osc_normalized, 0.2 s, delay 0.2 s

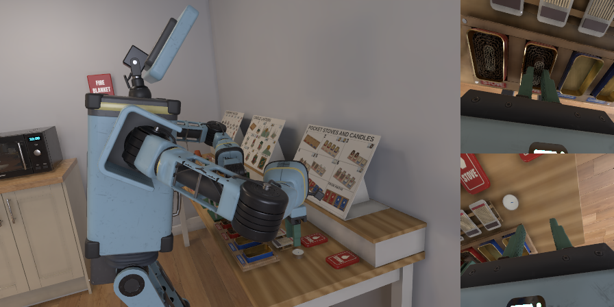R 398 -279 906, 0 0 -100, -14 -99 0, 45. L 318 -5 851, -1 0 -100, -2 -100 0, 15. Base. Camera -12 -1021 1386, 30 93 -23, 94 -33 -10

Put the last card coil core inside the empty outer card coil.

[0.000, 0.000, 0.000, 0.000, 0.000, 0.000, 0.18, 0.001, 0.002, -0.025, 0.000, 0.000, 0.000, 0.80, 0.000, 0.000, 0.000]
